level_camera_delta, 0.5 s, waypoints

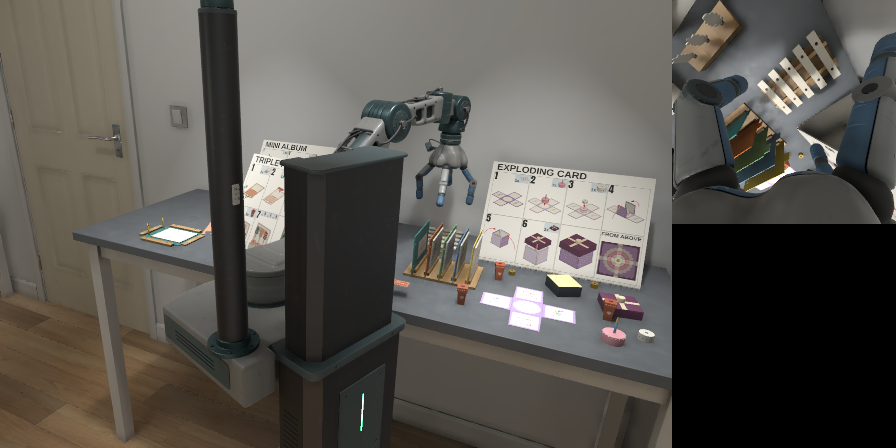R 336 394 1380, 0 100 -1, 95 0 -31, 126, tips 0 -72 157, 124 0 138, 0 72 158, -124 0 138. Base. Camera 557, 1 33 94, 100 -3 0

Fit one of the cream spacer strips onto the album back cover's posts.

R502607506500510500501t500501500i500500499m500500500r499500500 B500500500
